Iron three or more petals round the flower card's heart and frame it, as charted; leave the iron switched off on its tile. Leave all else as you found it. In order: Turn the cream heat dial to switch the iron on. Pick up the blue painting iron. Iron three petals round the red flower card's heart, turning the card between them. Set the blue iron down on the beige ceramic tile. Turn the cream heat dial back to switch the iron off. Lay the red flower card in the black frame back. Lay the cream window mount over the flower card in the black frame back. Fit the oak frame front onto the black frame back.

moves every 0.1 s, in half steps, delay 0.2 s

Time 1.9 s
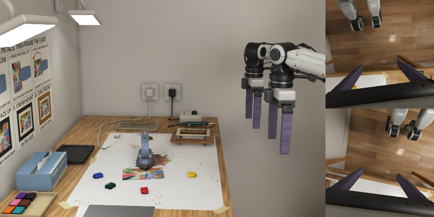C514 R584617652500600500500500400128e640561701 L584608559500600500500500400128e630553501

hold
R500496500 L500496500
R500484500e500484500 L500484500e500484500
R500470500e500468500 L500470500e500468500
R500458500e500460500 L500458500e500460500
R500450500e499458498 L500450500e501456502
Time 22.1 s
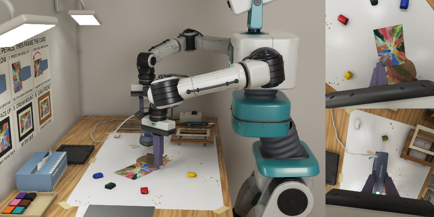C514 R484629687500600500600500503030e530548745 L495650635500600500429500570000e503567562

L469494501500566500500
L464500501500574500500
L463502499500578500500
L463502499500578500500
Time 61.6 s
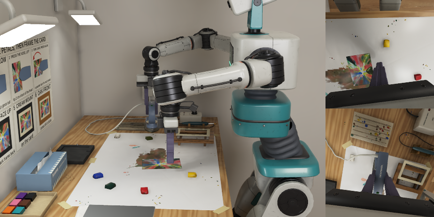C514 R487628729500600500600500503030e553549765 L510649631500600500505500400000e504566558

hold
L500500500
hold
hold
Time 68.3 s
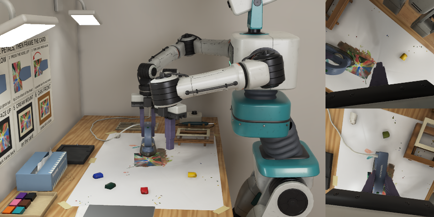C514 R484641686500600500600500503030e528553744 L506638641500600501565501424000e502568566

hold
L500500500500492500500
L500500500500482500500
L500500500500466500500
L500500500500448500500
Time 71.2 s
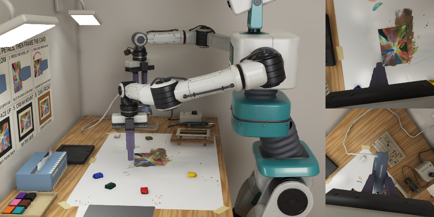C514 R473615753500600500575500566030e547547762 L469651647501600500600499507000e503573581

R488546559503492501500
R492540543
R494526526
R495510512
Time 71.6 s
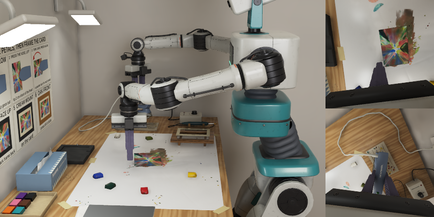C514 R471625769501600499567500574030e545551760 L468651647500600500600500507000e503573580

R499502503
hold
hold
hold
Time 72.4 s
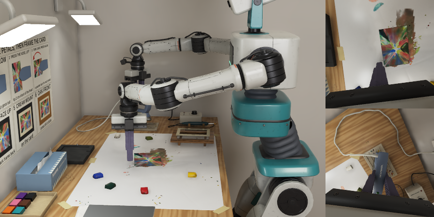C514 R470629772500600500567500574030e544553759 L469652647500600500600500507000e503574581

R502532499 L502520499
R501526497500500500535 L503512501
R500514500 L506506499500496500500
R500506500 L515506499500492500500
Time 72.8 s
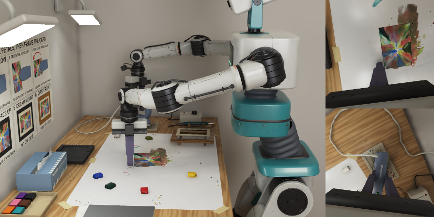C514 R470637772500600500567500574030e543556759 L469656647500600500600500507000e504576581

R500502500 L527506495499486498500
L536506494501480497500
L537506493502474499500
L539506492499468498500
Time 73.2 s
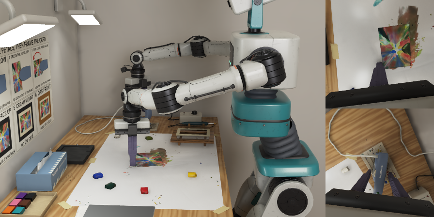C514 R470638772500600500567500574065e543557759 L473656646499600500599501517000e504577578

L542506493499466498500
L542506498499468498500
L545506499499468498500
R499502498500496500500 L541506500500468500500
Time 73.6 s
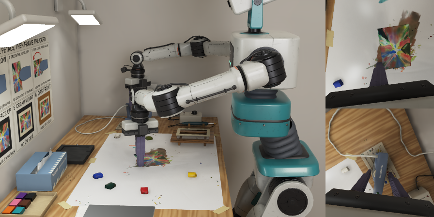C514 R470638772500600500567500574065e543557759 L480656645499600500592500540000e504578574

R503504496500486500500 L541506505502468499500
R504506495500474500500 L541506508501468497500
R508508493500462500500 L541506509499468498500
R510512493500454500500e508496507 L543506513499468498500
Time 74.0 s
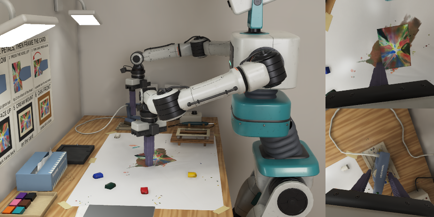C514 R471639771500600500559500581065e544557759 L488656646499600500579500561000e505580573

R510516493500454500500 L542506514501468497500
R506518494500460500500 L541506517501468497500
R504524495500472500500 L538506520501466497500
R504526498498484501480 L537506523500466500500
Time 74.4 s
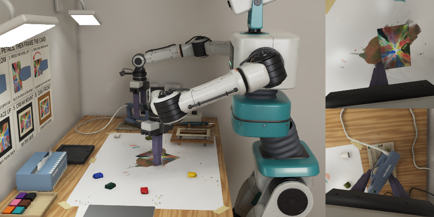C514 R473642770500600500529500596065e545558760 L496656648499600500562500579000e506583574

R502520499 L537506526500468500500
R500512500500498500500 L534506525501468497500
L532506530501468497500
L529506532502468499500
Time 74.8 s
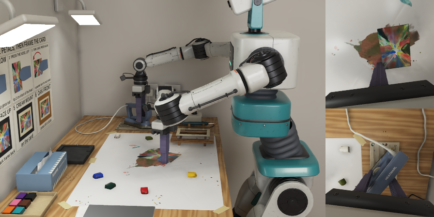C514 R473646769500600500521500598051e545559760 L503656653499600499537501593000e507585578

L526506531502468499500
R500504500500502500494 L528506535504468498500
L524506537502468499500
L523504538502470499500
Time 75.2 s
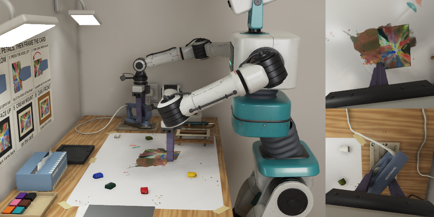C514 R473646769500600500522500598051e545559760 L508656658499600499516501599000e509588584

L515502528502476499500
L509496516502484499500
L505480509502492499500
R500504500 L500468500
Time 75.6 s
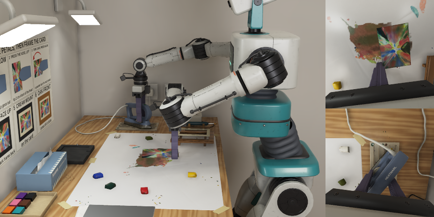C514 R473646769500600500522500598051e545559760 L512656664500600500499500600000e510589589

L498468496
L499474498
L499486498
L500496500
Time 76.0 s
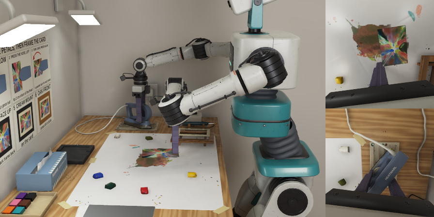C514 R473646769500600500522500598051e545559760 L512649664500600500497500600000e509587589

L500500500
hold
hold
R500504500500508500500 L500486500
R500504500500518500500 L499468498
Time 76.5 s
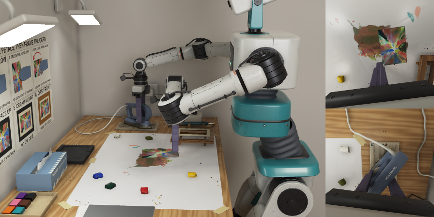C514 R473646769500600500522500598051e545559760 L512649664500600500497500600000e509587589

R500504500500530500500 L499450485
R500504500500542500500 L494440464e482466471
R500504500500550500500 L491446437e477454440
R500504500500552500500 L488456411e477440410
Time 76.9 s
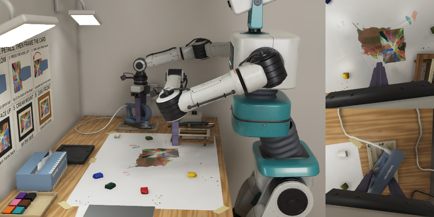C514 R473646769500600500542500591051e546560760 L511638660500600500498500600000e506582586

R500504500500552500500 L486462394e489452395
R500504500500554500500 L486464385
R500504500500554500500e497496499 L485468383
R500504500500552500500 L485468383
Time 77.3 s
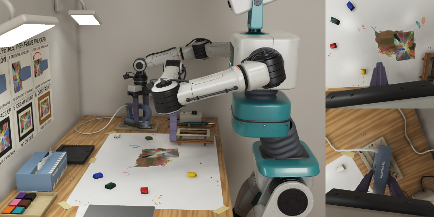C514 R473646769500600500577500564051e546560760 L508628634499600501497499600000e504572563

R500504500500552500500 L486468385
R500504500500550500500 L486468385
R500504500500540500500 L485468383
R500504500500528500500 L485466383
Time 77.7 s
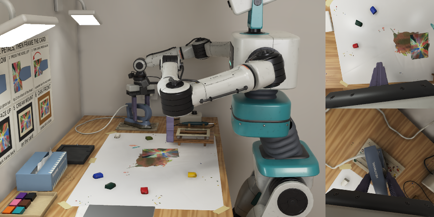C514 R473646769500600500594500535051e545559760 L505622612500600501497499600000e512567538

R500504500500516500500 L486466385
R500502500499508498513 L486466385
L486468385
R501502502 L486468389
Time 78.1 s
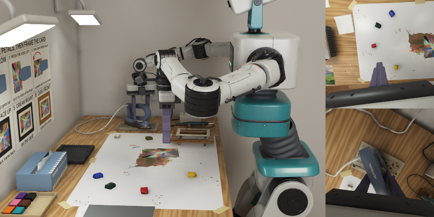C514 R473646769500600500597500522051e545559760 L502614586500600501498499600000e529562517

L488472406
L490478426
L493488454
L498496479
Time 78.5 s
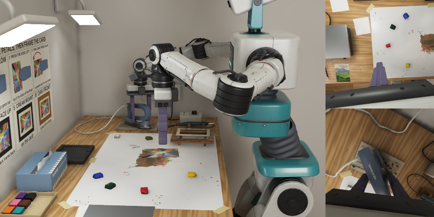C514 R473646769500600500598500522064e545559760 L499608565500600501498499600000e544558507

hold
hold
R500490500
R500476500501498502500
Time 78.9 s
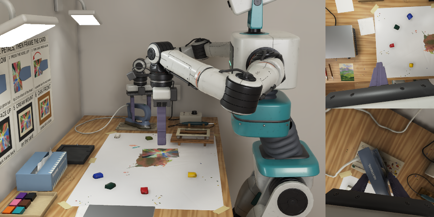C514 R473646769500600500598500522064e545559760 L499607562500600500498500600000e546557506

R500450500501496502500e509470509 L500500500
R500426500500494500500
R499414498499492498500
R500414500499492498500
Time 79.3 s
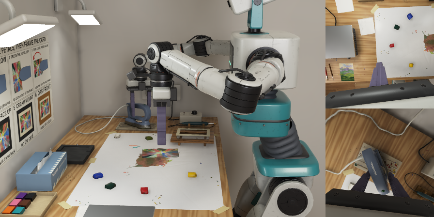C514 R473633769500600500597500525064e547554762 L499607562500600500498500600000e546557506

R500428500500492500500
R500450500
R500474500
hold
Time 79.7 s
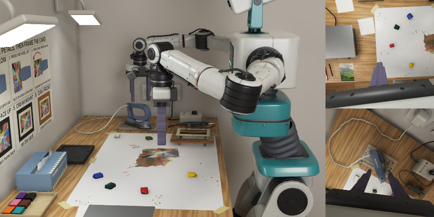C514 R473620769500600500595500530064e548549762 L499607562500600500497500600000e546557506

R500500500
hold
hold
R498502479501498497497
R493502454500498496500
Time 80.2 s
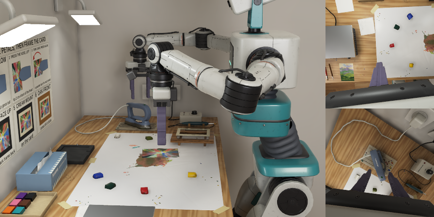C514 R473619769500600500596500530064e548548762 L499607562500600500497500600000e546557506

R490504419500500491500e475492479
R490508389499500489500e461492471
R496510370500500487480e456498465
R505514366501500486470e453498459
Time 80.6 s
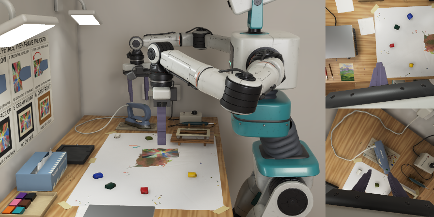C514 R471620752505600500595495530061e542547758 L499607562500600500497500600000e546557506

R516520366501500486500
R526526368501500486490
R534532370504500486500
R542538375504500486490e461510453
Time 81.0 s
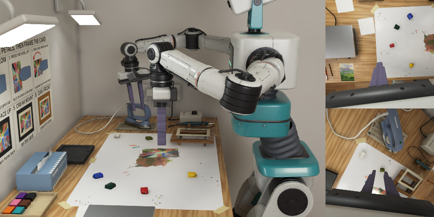C514 R474624722516599502594484530021e533548749 L499607562500600500497500600000e546557506

R552544381504500486500
R557548387506500485489
R561554399507500487500
R560556413506500490500e475524454
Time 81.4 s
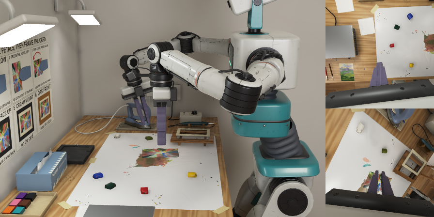C514 R485634696527596507592473529000e524552738 L499607562500600500497500600000e546557506

R545554440503500494500
R527548465500500496500
R510532485499500498500
R501514497500500500500
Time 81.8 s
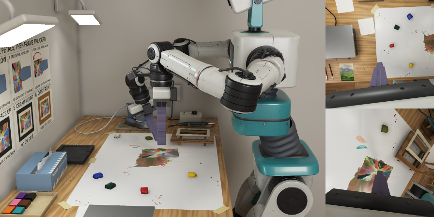C514 R496646681532594510590466528000e520558729 L499607562500600500497500600000e546556506

R500506500
hold
hold
hold
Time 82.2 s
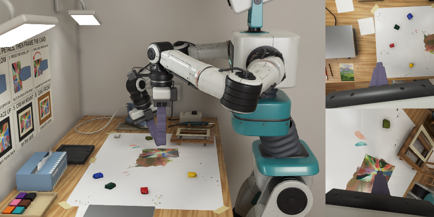C514 R496648681532594510590466528000e519560729 L499607562500600500497500600000e546556506

R498506501
R497516499
R499526498
R499532498
R499528498
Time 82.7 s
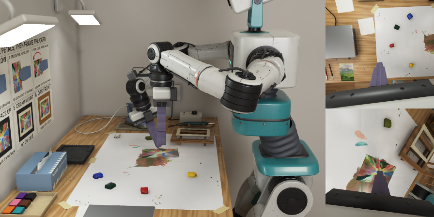C514 R495651681532594510590466528000e519562728 L499607562500600500497500600000e546556506

R500520500
R507512501
R517506502
R533506503501500497500
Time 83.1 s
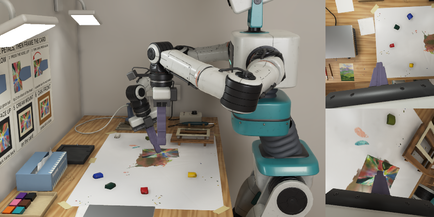C514 R496655681532594510590466528000e519564727 L499607562500600500497500600000e546556506

R548506504502500495500
R555506505502500492500
R557506505e506496515
R559506504501500493500
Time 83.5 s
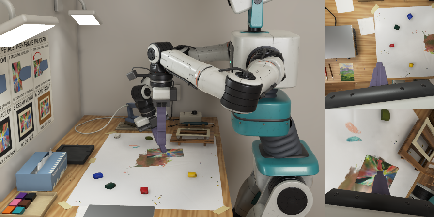C514 R504655681534593511589464528000e521564731 L499607562500600500497500600000e546556506

R560506506502500492500
R559506504502500492500
R559506504502500492500
R559506504
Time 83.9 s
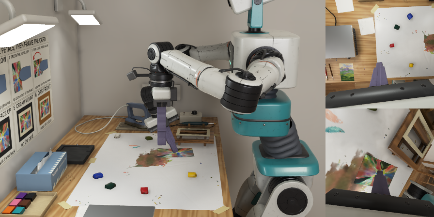C514 R515655681538592512588460527000e523563734 L499607562500600500497500600000e546557506

R562506505501500493500
R560506506502500492500
R559506504502500492500
R559506504502500495500e507504510
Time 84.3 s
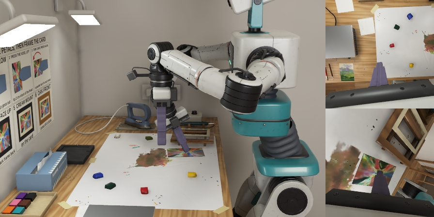C514 R527655682541590513586457527000e525564738 L499607562500600500497500600000e546557506

R557506505502500495500e507502508
R557506505e507504510
R555506505500500496500
R543506504
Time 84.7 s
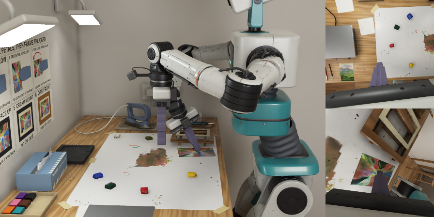C514 R539655683543589514585454527000e526564740 L499607562500600500497500600000e546556506

R533506503
R522506502
hold
hold
